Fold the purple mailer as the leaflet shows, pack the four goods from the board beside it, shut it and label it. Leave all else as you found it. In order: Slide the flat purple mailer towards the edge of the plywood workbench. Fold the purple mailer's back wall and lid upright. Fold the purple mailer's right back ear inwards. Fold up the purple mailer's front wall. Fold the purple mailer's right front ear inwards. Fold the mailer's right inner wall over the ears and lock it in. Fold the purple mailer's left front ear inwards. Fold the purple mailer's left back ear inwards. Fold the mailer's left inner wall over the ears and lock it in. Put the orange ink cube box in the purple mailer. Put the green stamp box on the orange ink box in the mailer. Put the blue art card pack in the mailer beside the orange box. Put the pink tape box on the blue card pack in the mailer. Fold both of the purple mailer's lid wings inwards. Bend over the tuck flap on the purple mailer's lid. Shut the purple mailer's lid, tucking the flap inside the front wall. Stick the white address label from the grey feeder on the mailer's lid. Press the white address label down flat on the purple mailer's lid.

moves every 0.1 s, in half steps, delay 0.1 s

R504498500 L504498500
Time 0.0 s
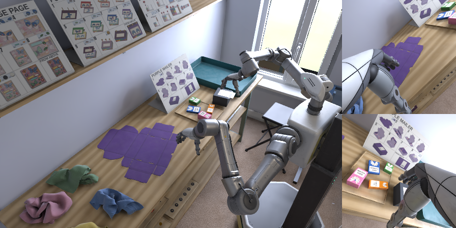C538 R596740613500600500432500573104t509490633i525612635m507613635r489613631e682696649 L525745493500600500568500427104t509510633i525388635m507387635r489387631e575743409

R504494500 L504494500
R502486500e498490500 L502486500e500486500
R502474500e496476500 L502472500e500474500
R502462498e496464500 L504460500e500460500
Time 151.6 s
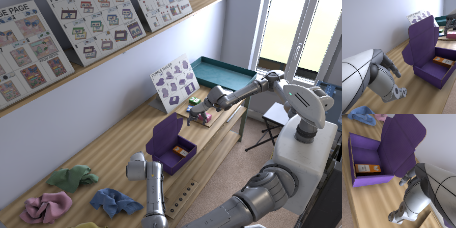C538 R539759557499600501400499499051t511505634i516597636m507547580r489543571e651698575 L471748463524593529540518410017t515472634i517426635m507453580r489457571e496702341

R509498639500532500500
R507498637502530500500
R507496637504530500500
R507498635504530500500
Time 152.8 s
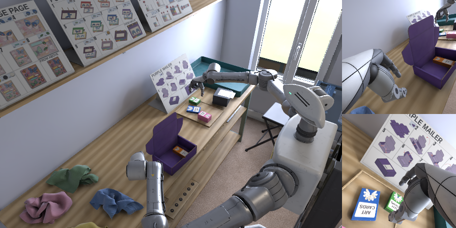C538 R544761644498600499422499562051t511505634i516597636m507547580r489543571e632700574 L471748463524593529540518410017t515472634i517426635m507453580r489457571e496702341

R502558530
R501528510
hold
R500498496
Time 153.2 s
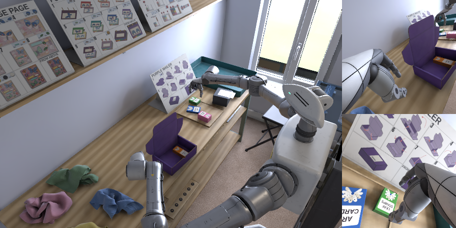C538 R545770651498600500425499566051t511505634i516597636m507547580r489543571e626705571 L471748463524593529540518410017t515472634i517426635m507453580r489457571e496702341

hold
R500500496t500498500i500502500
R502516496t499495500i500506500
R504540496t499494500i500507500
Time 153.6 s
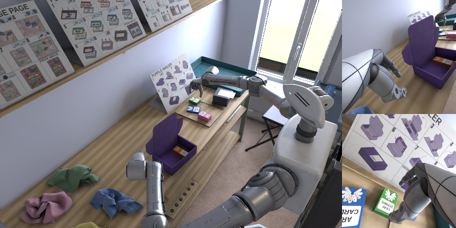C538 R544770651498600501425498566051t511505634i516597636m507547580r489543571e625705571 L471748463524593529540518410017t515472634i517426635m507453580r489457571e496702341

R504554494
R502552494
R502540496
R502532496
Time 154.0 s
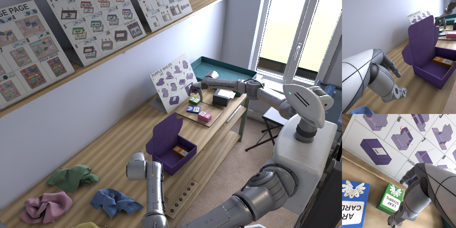C538 R545781651498600501425498566061t510499634i516604636m507547580r489543571e621711568 L471748463524593529540518410017t515472634i517426635m507453580r489457571e496702341

R504520496
hold
hold
R502496494
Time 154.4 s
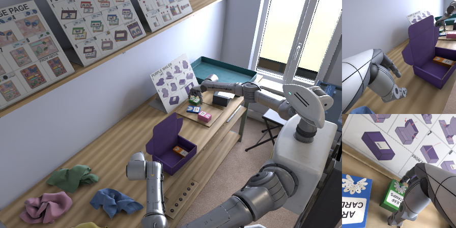C538 R545785651498600501425498566061t510499634i516604636m507547580r489543571e619713567 L471748463524593529540518410017t515472634i517426635m507453580r489457571e496702341

Rt500499500
Rt500502500i500497500
Rt501503500i500496500
Ri500496500
Rt501503500i500496500
Rt501503500i500496500
Rt501503500i500496500
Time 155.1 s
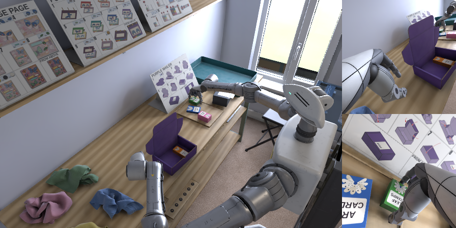C538 R544785651498600501425498566051t511504634i516596636m507547580r489543571e619713567 L471748463524593529540518410017t515472634i517426635m507453580r489457571e496702341

Rt501503500i500496500
Rt501503500i500496500
Rt501503500i500496500
Rt501503500i500496500
Rt501504500i500496500
Rt500499500i500501500
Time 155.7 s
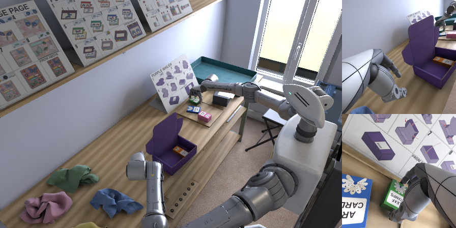C538 R545785651498600501425498566046t512507634i516592636m507547580r489543571e619713567 L471748463524593529540518410017t515472634i517426635m507453580r489457571e496702341

Rt500504500i500495500
Rt501511500i501488500m500500497r500500497
Rt501518499i501482499
Rt500517499m500500496r500500497
R504474494t501519498i501483498m500500497r500500497
R502442494t501518499m500500497r500500497
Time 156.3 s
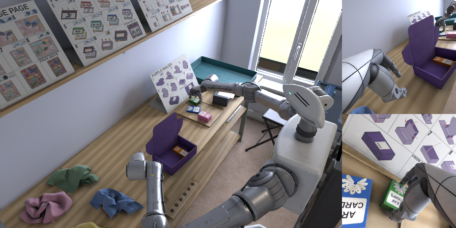C538 R544785651498600501425498566043t512509634i516589636m507547576r489543568e620712568 L471748463524593529540518410017t515472634i517426635m507453580r489457571e496702341

R503406492t500518499m500500497r500500497e539448525
R503384484500500500500t500518499m500500497r500501497
R501394454t500518498m500500497r500501497
R500424414t500518498m500500497r500501497
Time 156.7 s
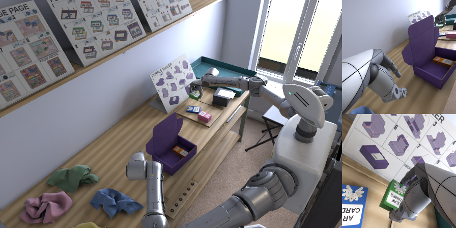C538 R545769650499600502425498566043t512509634i516589636m507547573r489544564e628704572 L471748463524593529540518410017t515472634i517426635m507453580r489457571e496702341

R497460384498502500500t500518498m500500497r500501498
R496484371t500518499m500501498
R494498367t500518499m500501498r500502499
R494502367t500518499m500501499e528500502
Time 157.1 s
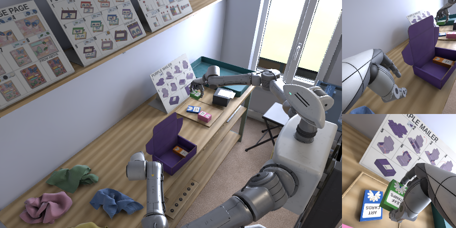C538 R544759626499600502426498567043t512509634i516589636m507548569r489545561e647698575 L471748463524593529540518410017t515472634i517426635m507453580r489457571e496702341

R494500367496500500500t500518499m500501499e516500501
R494498367t500518498
R494500367t500518498
R494500369498500498500t500518498
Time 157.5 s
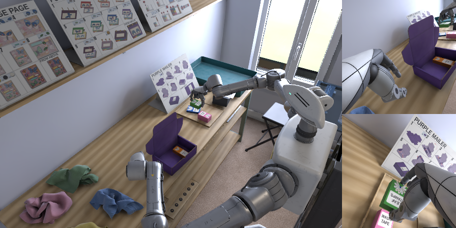C538 R543759603499600502426498568044t512509634i516589636m507549568r489547560e651698575 L471748463524593529540518410017t515472634i517426635m507453580r489457571e496702341

R494500369t500518499
R492500367496500498500t500518499e472516498
R492500367t500518499e462518498
R488500369498500498500t500518499e448526495
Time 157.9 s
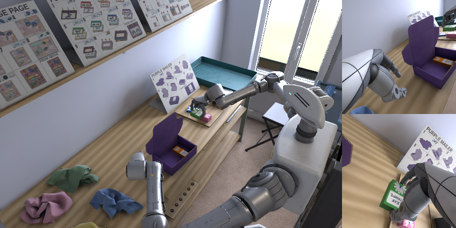C538 R542759577499600501427498568044t512509634i516589636m507549567r489547560e649701575 L471748463524593529540518410017t515472634i517426635m507453580r489457571e496702341

R478502374498502498500t500518499e431536490
R466504378t500518499e415538485
R449508387500502500500t500518498e397540475
R435508396t500518498e388536469
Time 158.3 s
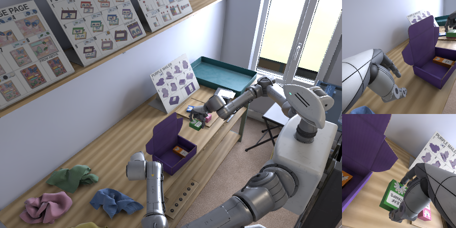C538 R537760551499600500427499569044t512509634i516589636m507549567r489547560e637707573 L471748463524593529540518410017t515472634i517426635m507453580r489457571e496702341

R426510405500502500500t500518498
R421512413500502500500t500518499
R427520425t500518499
R438528438502502502500t500518499
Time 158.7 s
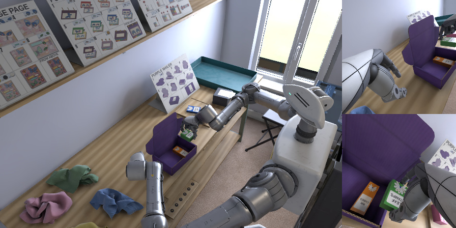C538 R523762532500600501429499570043t512509634i516589636m507549567r489547560e615715565 L470748463524593529540518410017t515472634i517426635m507453580r489457571e496702341

R463526460t500518499e452520467
R487512483500500502500t500518499
R502500498t500518499
Rt500518499
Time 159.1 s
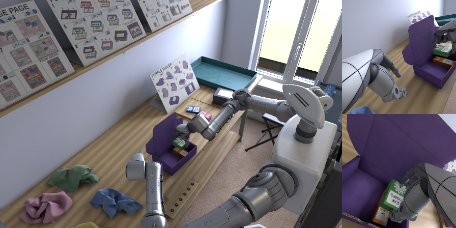C538 R513767523499600502429498571044t512509634i516589636m507549567r489547560e604719559 L470748462524593529540518410017t515472634i517426635m507453580r489457571e496702341

R502498500t500518498
R502516500t500518498
R502540500t500518498
R502550502t500518499
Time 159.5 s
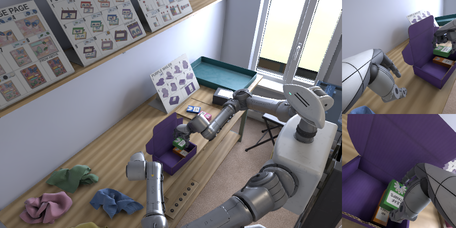C538 R513768522499600501429498570043t512509634i516589636m507549567r489547560e604719558 L470748462524593529540518410017t515472634i517426635m507453580r489457571e496702341

R504548500t500518499
R504536500t500518499
R504526500t500518499e500510496
R502512500t500518499
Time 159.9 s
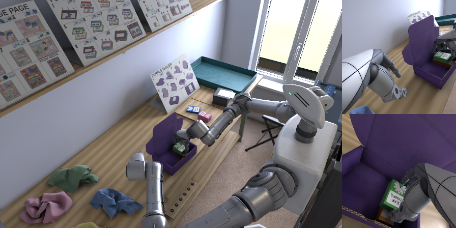C538 R514778522499600501429499570044t512509634i516589636m507549567r489547560e605725557 L470748463524593529540518410017t515472634i517426635m507453580r489457571e496702341

Rt500518499
Rt500518498
Rt500518498
Rt500516499i501485499
Rt500507500i501493500
Rt500499500i500501500
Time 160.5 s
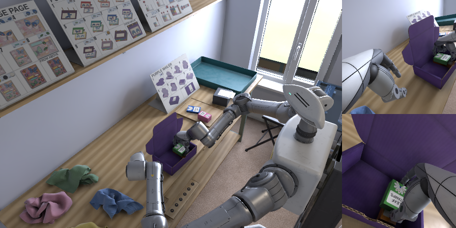C538 R513780522499600501429498570044t512509634i516589636m507549567r489547560e605725556 L470748463524593529540518410017t515472634i517426635m507453580r489457571e496702341

hold
hold
Rt500499500i500501500
Rt500498500
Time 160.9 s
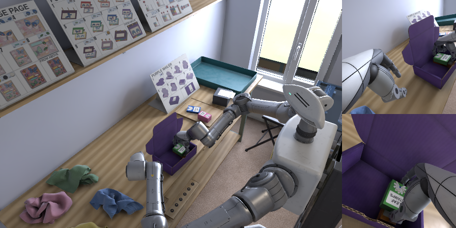C538 R513780522499600501429498570047t512507634i516591636m507549567r489547560e605725556 L470748463524593529540518410017t515472634i517426635m507453580r489457571e496702341

Rt499494500i500506500m500499502r500499502
Rt499492500i500510500m500499506r500498505
Rt499495500i500508500m500499506r500497507
Rm500500507r500498507
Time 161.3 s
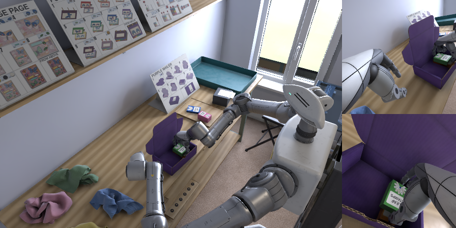C538 R513780522499600501429498570055t511502634i516598636m507548570r489545563e605725557 L470748463524593529540518410017t515472634i517426635m507453580r489457571e496702341

Rt500501500m500500506r500499505
Rm500500505r500500503
Rr500500502
R502494500m500500502
